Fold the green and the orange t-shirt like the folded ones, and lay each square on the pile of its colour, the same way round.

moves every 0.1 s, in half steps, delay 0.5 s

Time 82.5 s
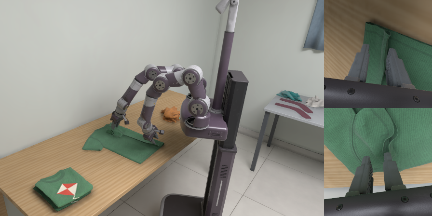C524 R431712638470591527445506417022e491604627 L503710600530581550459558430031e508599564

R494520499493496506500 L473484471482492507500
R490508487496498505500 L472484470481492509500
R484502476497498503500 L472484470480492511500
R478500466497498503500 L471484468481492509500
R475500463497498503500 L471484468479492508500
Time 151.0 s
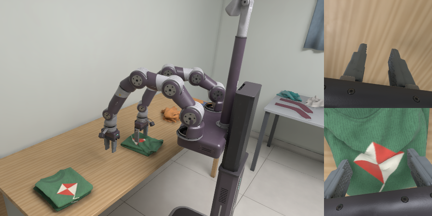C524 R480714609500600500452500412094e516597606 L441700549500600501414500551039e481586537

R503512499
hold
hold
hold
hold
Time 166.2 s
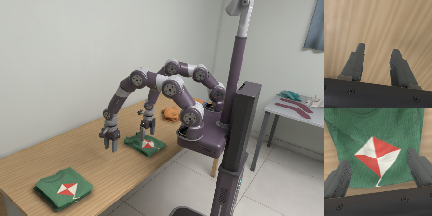C524 R490709605500600500561500580089e521588604 L442700550500600501414500551044e481586538

R497500523500538500500 L511502529500502500500
R497500523500538500496 L513504530
R497500523500538500500 L516504533500502500500
R499500523500538500500 L517506536500502500504
R499500523502536501500 L516506538
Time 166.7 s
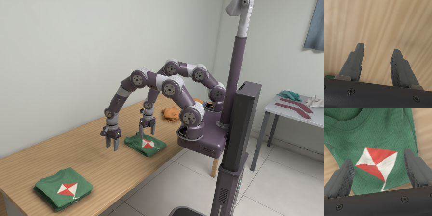C524 R489709609500600500576500565084e521589607 L442700555500600500415500552047e482587541

R499500523502536501496 L518506538
R497502523500538500500 L520506539502502501500
R497502523500538500500 L521508542
R497500523499538502500 L521508542500502500500
R497500523499538502496 L522508545500502500503
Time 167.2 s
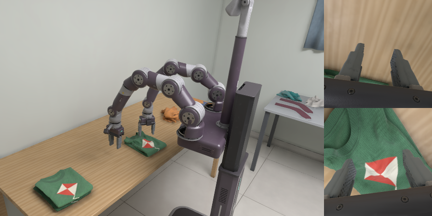C524 R488709616500600499595500532080e520590611 L446702564500600500416500554051e483588547

R499500523500538500500 L521508546
R499500523502536501500 L523510547500502500500
R497500523502536501500 L523510547500502500500
R497500521500536500495 L524510550502502501504
R497500521500536500500 L526510551502502501500
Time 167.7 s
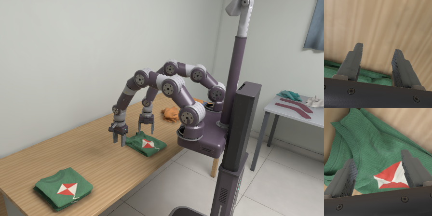C524 R487710622500600500600500498076e520591615 L450704574500600500416500555051e485590554

R497500521500534500500 L527510549
R499500517500528500500 L524510545500502500500
R499500513500524500495 L521508542500504500503
R499500508500516500500 L518506534
R499498506500510500500 L514504528
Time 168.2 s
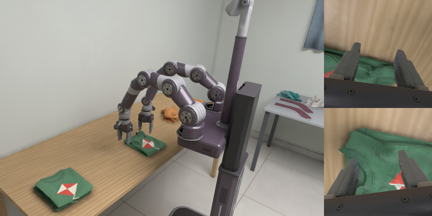C524 R485711628500600500594500465067e520593619 L456707587500600500417500556058e489594562

L512504518
L508502512
hold
hold
hold
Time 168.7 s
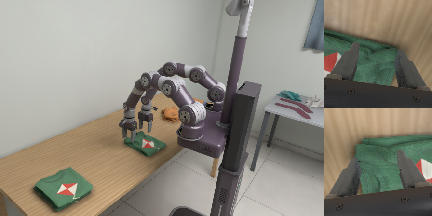C524 R485711632500600500583500444062e520594622 L461710598500600499419500558061e493598569

L503498499
hold
R501498498 L503498497
hold
hold
hold
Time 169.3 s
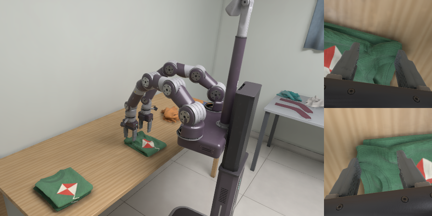C524 R484711632500600500582500442062e520594622 L462711602500600500419500558061e493599571

R503504497500504500500 L501504503500502500500
R506510496500506500497 L504510506500506500500
R508518497500508500500 L507518509500508500500
R508524497500508500500 L506522511502508501497
R508528497500508500500 L507524509502508501500
R506526496502506501500 L506524507500506500500
R506524496 L503522503
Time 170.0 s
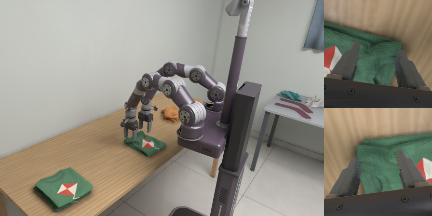C524 R485712632500600500580500441062e520594622 L463712602500600500419500559061e493599571

R503522497500500500497 L502522501
R503520499 L501520498
R502518501 L501518498
R502512501 L503514499
R501510498 L502510501
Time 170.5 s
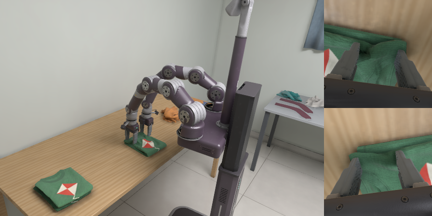C524 R486718631500600500577500436059e519599622 L464718604500600500423500564061e494605573

R501508498 L501508498
R501506498500500500496 L501508498500500500494
R503506499 L503508497
R503506497500500500494 L504506495500500500494
L507506494
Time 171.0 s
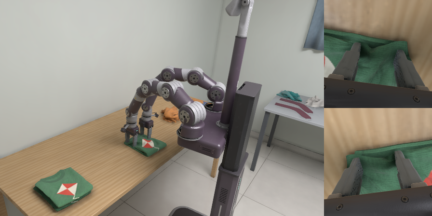C524 R486723632500600500577500436056e518603622 L464723604500600500423500564058e493610574

R506506496500500500493 L507506494500500500494
L507506494
R507504494500500500494 L505506493499502497493
R509506495 L507506494
R506506496500500500494 L507508494498500499494
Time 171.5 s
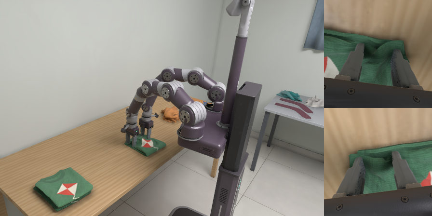C524 R486723631500600500577500436047e518604622 L464723604499600500423499564046e493610574

R507506494 L508506492
R507506494500500500493 L508506492500500500493
R509506495 L508508492
R509506495501500498493 L508508492499500497492
L508508491
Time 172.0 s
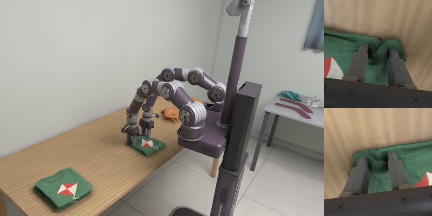C524 R487723631500600500577500436030e518604622 L465723604500600500424500565030e493610573

R509506495501500498492 L507508490498500499493
R509506495 L508508491
R509506495501500498493 L508508491498498499493
R509506493
R509506493499500497494 L508508492499500497494
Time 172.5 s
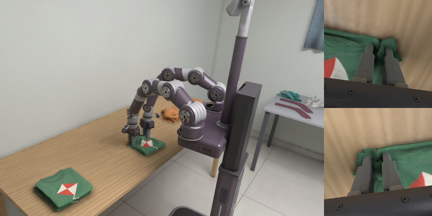C524 R488723630499600500577501436019e518603621 L465723603500600501424499565018e493609573

R509506495498500499494 L508508492499500497494
R508506497500500500495 L506508492498500499495
hold
hold
hold
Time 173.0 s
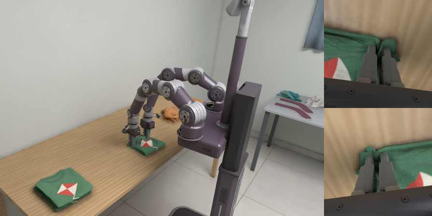C524 R488723629499600501576501436011e518603621 L466723603499600501423499564010e494608573

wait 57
R505500498 L505500493
R508490497 L506492492
R508478497 L506480492
R508464497 L505466493
R506456496 L505458493
R506454496 L505454493
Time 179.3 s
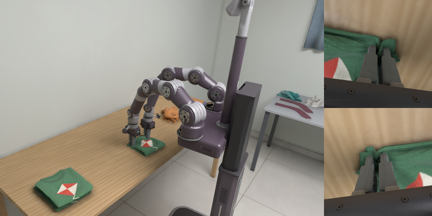C524 R489723629498600500576501435011e518602621 L466723603499600501424499564010e494608573

R509454495e506460496 L508454492e503480493
R510452491 L510454491
R515450487 L514450489
R518450484 L518448484
R522446484 L521446483
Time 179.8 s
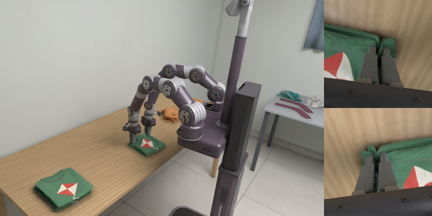C524 R490717629499600500576501435011e520596620 L467717601500600500423500564010e495602572

R523446482 L523446482
R523450482 L523448482
R523452482 L522452479
R524456480 L522456479
R525458478 L525458478
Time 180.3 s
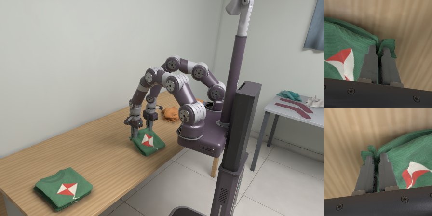C524 R493704626499600500576501435011e524584618 L470704599500600500423499564010e498591568

R527460477 L527460477
R530462476 L530462476
R530464476 L530462476
R527466477 L527464477
R525466478 L525466478
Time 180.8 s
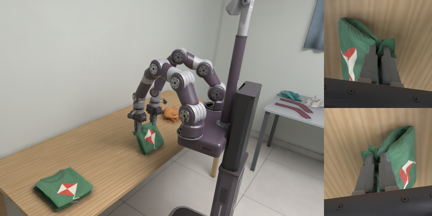C524 R498691622499600500576501435011e531572614 L475692594500600500423499564010e504578563

R524468480 L523468482
R522466484 L521466483
R519466486 L518466484
R517466486 L517466486
R515468487 L516468488
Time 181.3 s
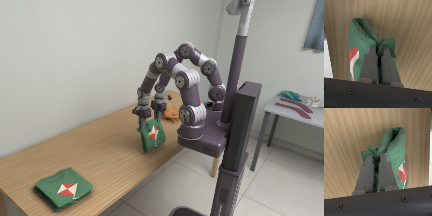C524 R505682616499600501576501435011e539563610 L483682588500600500424499564010e510568557

R511474490 L511472490
R509482493 L508480492
R505490498
hold
hold
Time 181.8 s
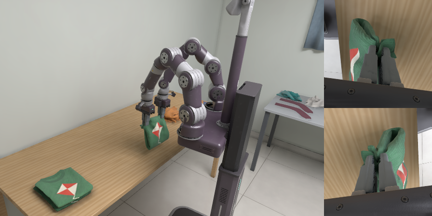C524 R510674612499600500576501435011e547556607 L487674584500600500424500564010e516561552

hold
hold
hold
hold
hold
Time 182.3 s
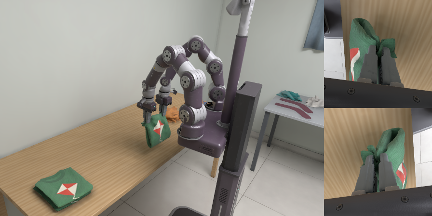C524 R512669610499600500576501435011e551553606 L489669583500600500424500564010e518558549

hold
hold
hold
hold
hold
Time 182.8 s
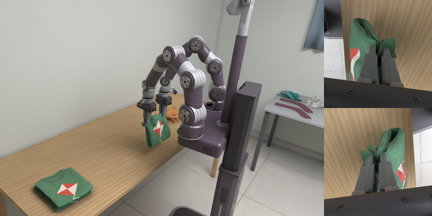C524 R512669610499600500576501435011e551553606 L489669583500600500424500564010e518558549

hold
hold
hold
hold
hold
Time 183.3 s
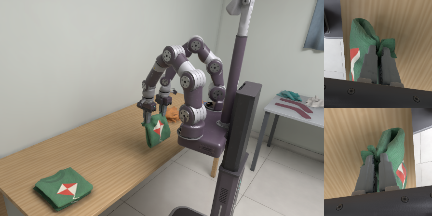C524 R512669610499600500576501435011e551553606 L489669583500600500424500564010e518558549

hold
hold
hold
hold
hold
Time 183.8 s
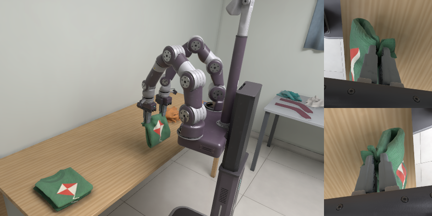C524 R512669610499600500576501435011e551553606 L489669583500600500424500564010e518558549

hold
hold
hold
hold
hold
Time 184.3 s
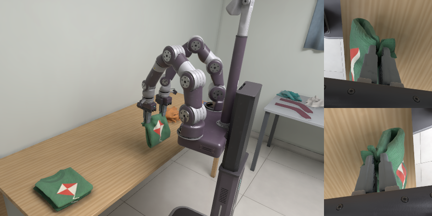C524 R512669610499600500576501435011e551553606 L489669583500600500424500564010e518558549

B500504500
B501511500
L502498496 B502520500
R499498493501500498500 B503527499
B504534499
B505541499
R501498498 B506547499
B506553499
B507558499
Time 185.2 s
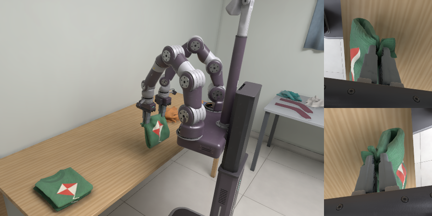C524 R511669609499600500576501435011e548553602 L488669581500600500424500564010e516558546

B507564499
B508567499
B508570499
B508572499
B508574499
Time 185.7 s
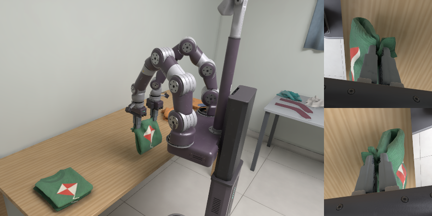C524 R497669589500600500576500435011e535553584 L474669562500600500424500565010e503558528

B509574498
B509574498
B508573499
B508571499
B508568499
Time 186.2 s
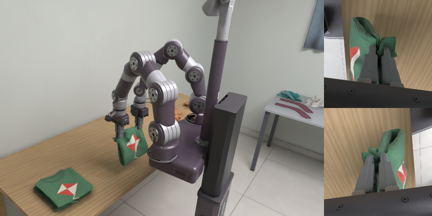C524 R476669560500600500576500435011e515553556 L454669533500600500424500565010e483558499

B508565499
B507560499
B506555499
B506550499
B505545499
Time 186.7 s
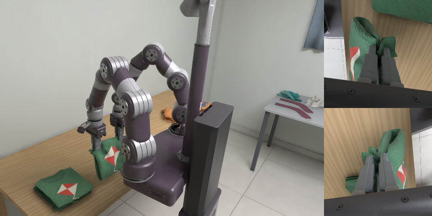C524 R454669529500600500576500434011e493553524 L431669502500600500424500565010e460558468

B504538499
B503530499
B503523500
B502515500
B501508500
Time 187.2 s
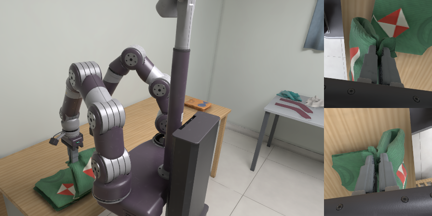C524 R436669504500600500575500434011e475553499 L413669477500600500425500566010e442558443

hold
hold
hold
hold
hold
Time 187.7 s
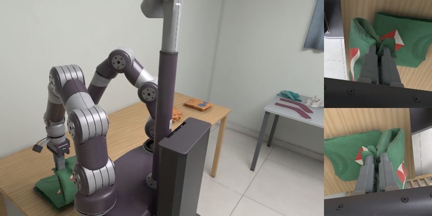C524 R427669492500600500575500434011e466553487 L404669465500600500425500566010e433558431

hold
hold
hold
R497500501 L497500501
R490502502 L490502502
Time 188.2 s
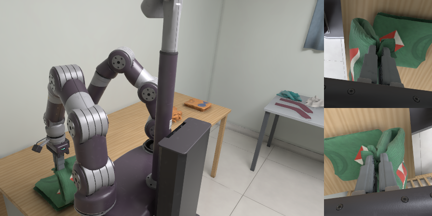C524 R427669492500600500575500434011e466553487 L404669465500600500425500566010e433558431

R482504505 L481504505
R476506509 L474504508
R472508510 L472508510
R472510510 L471508511
R476510509 L474510508
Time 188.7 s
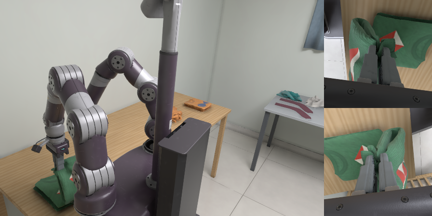C524 R427669492500600500575500434011e465554487 L404669465500600500425500566010e432559431

R481510509 L480512506
R488512508 L487512505
R493514506 L493512506
R497514503500498500500 L496514505
R497516503 L497518503
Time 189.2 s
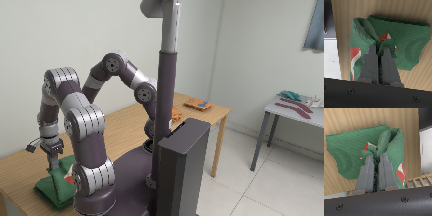C524 R420672495500600500575500434011e460557488 L396672468500600500425500566010e428562434

R496518505 L497518503
R495520507 L495520507
R489524510 L489524510
R485530515 L483528514
R478532521 L478532521
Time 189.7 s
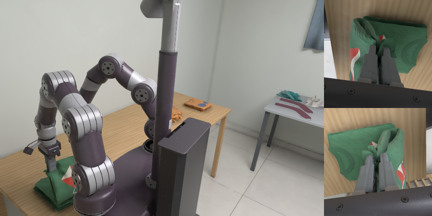C524 R416676496500600500576500435011e456560490 L393676469500600500425500566010e424565436

R475532522 L475532522
R479526519 L479526519
R485518513 L485518513
R495506507 L493508506
hold
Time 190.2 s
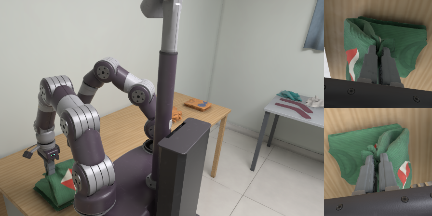C524 R413683499501600500576499435011e451566492 L390683472500600500425500566010e421571440

hold
hold
R500500500
hold
L500498500
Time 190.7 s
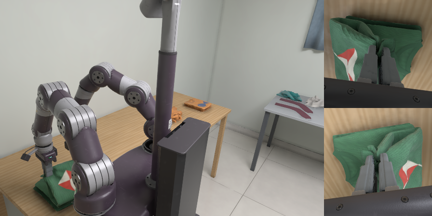C524 R409688503500600500576500435011e446572495 L385688476500600500425500566010e417577444

L500498500
hold
hold
R496506505 L496506505
R489514510 L489516510
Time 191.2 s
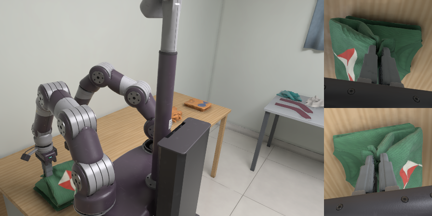C524 R409688503500600500576500435011e446572495 L385688476500600500425500566010e417577444

R480526520 L479528517
R474536524 L473536521
R474542526 L473540523
R475540522 L475540522
R481538518 L479538517
R485536515 L483536514
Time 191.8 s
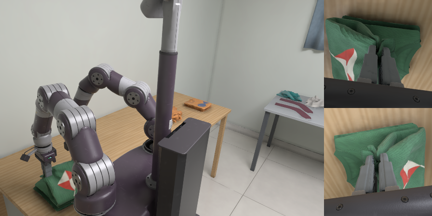C524 R408690504500600500576500435011e445574496 L384690477500600500425500566010e415579445

R487534514 L485534513
R488534512 L489536510
R490532509 L492532509
R493528506 L492528508
R496524505 L496526505
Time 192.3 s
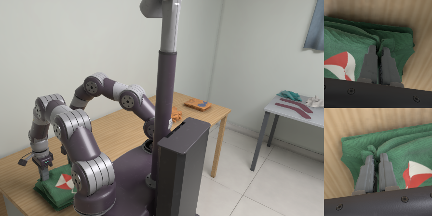C524 R401700510501600500576499435011e438584500 L377700483500600500425501566010e410591449

R497524503 L497524501
R497522501 L500522500
R502522501 L501524498
R504520502 L502522496
R504520502 L499522497
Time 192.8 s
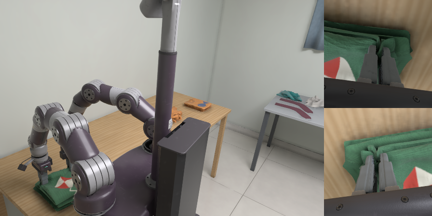C524 R397710513500600500576500435011e435593502 L374710486500600500425500566010e407601452

R504520502
L500522496
hold
hold
hold
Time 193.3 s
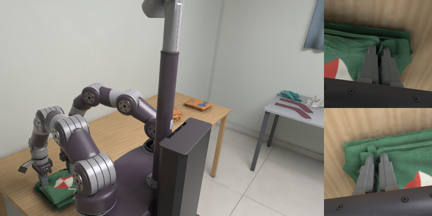C524 R396713513499600500576501435011e434597503 L373713487499600501425499566009e406605453

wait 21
R504510502 L500512496
R504502502 L500504496
L499504497
R504504502501500498510 L501504498500500500510
R502504501503500499505 L501504498500500500505
R501504503503500499506 L498504499
R498502504500500500500 L497504501
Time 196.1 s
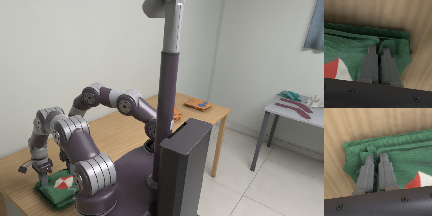C524 R396713513499600500576500435011e434597503 L373712487500600501425499566009e406605453

R498504504500500500505 L497504503499500502510
R498504505 L497504503
R498502504500500500506 L497504503500500500505
R498500504 L497502503
R498502504500500500505 L497502503500500500506
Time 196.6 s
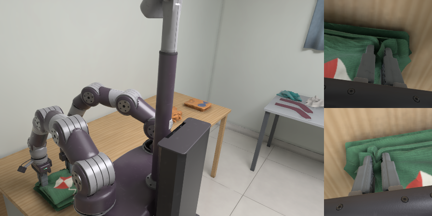C524 R396713514500600500576500435021e434597503 L372712487501600500425500566016e406605453

R496502505 L497502503
R497502503502500501505 L497502503500500500505
R497500503 L497502503
R498500504500500500505 L497502503502500501505
R496502505 L496502505
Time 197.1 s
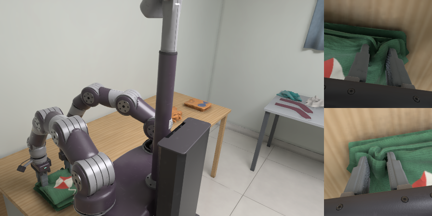C524 R395713515500600499576500434032e434598503 L371713488501600500424500566031e406606453

R496502505500500500506 L497502503499500502506
R496500505 L497502503
R498500504502500501505 L497502503500500500505
R497500503 L496500505
R497502503 L497502503
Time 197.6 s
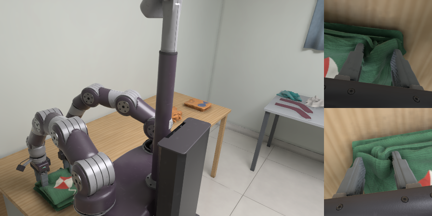C524 R394713516500600500575500434047e433599504 L370713489501600500424500566047e405607453

hold
R500500500 L498500499
R500492500 L500492500
R500484500 L500484500
R502468501 L500468500
